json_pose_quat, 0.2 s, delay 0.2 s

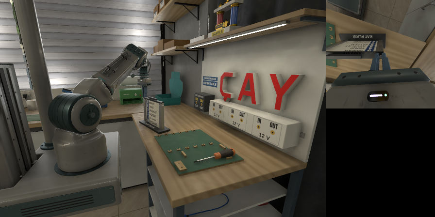R 361 607 1091, 0 0 -100, -42 91 0, 8. Base. Camera 192 -513 1285, 25 93 -25, 96 -27 -2
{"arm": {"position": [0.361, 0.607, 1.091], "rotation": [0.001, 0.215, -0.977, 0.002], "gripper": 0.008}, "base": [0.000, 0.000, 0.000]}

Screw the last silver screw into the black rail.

{"arm": {"position": [0.360, 0.609, 1.091], "rotation": [0.000, -0.237, -0.971, 0.003], "gripper": 0.000}}
